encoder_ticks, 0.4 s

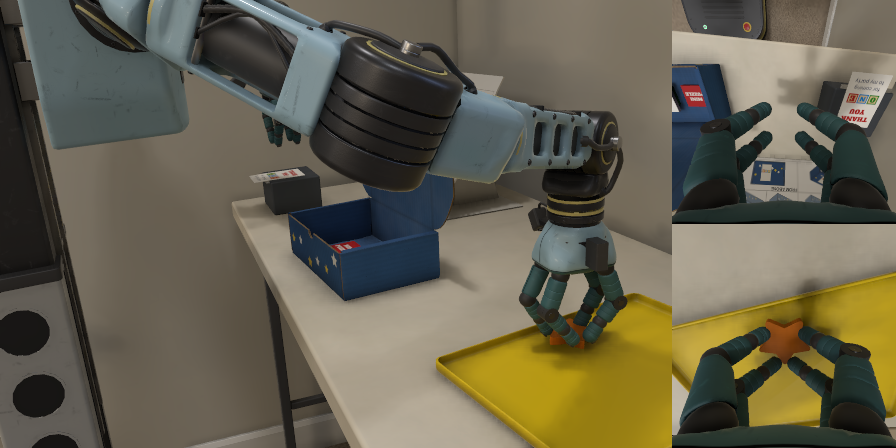R joints 46 54 -63 85 67 -78 36, 486 -332 27, 0 0 -100, 99 -16 0, 28, tips 19 -21 130, 19 22 131, -19 11 127, -19 -10 128. L joints 30 88 -36 130 85 -86 -50, 354 334 186, 0 0 -100, 1 100 0, 25, tips 19 21 131, 19 -21 131, -19 -21 131, -19 21 131. Torso joints 710. Base. Camera 14 -870 389, 32 90 -30, 93 -36 -9
2576,2662,1329,3010,2805,1160,2459,28,19,-21,130,19,22,131,-19,11,127,-19,-10,128,2390,3053,1640,3522,3015,1065,1482,25,19,21,131,19,-21,131,-19,-21,131,-19,21,131,710,0,0,2048

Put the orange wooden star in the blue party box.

2576,2701,1344,3228,2798,1085,2612,13,19,-12,128,19,9,127,-19,8,126,-19,-7,127,2390,3053,1640,3522,3016,1066,1481,26,19,21,131,19,-21,131,-19,-21,131,-19,21,131,710,0,0,2048
